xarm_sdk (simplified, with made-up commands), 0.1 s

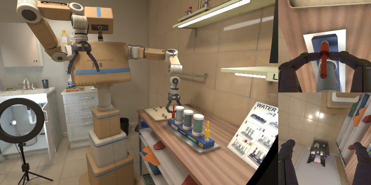R 292 -188 1235, 0 0 -100, 0 100 0, 126, tips 0 -74 146, 0 74 147. L 382 379 902, 0 -2 -100, 24 97 -2, 15, tips 0 16 129, 0 -16 129. Base. Camera 1134 -348 1286, -84 50 -22, 51 86 -2
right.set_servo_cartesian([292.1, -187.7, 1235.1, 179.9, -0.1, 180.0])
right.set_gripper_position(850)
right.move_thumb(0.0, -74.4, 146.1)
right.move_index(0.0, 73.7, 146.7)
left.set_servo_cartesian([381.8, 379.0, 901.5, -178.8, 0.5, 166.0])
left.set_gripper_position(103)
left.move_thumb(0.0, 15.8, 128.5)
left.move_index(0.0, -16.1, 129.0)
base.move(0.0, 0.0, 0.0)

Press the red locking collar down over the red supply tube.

right.set_servo_cartesian([292.4, -187.8, 1235.0, 180.0, -0.1, 179.9])
right.move_index(0.0, 73.6, 146.8)
left.set_servo_cartesian([378.5, 377.7, 888.0, -178.6, 0.2, 165.9])
left.set_gripper_position(2)
left.move_thumb(0.0, -3.3, 117.8)
left.move_index(0.0, 12.2, 109.6)
